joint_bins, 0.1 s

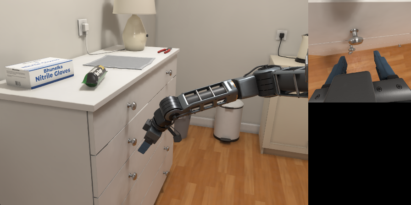R joints 65 77 -105 90 -134 57 -143, 940 -260 691, 51 -22 -83, 0 -97 26, 66. Torso joints 196. Camera 615 682 1227, 28 -90 -34, -95 -30 2

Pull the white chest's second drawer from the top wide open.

126 128 128 124 129 127 127 179 128
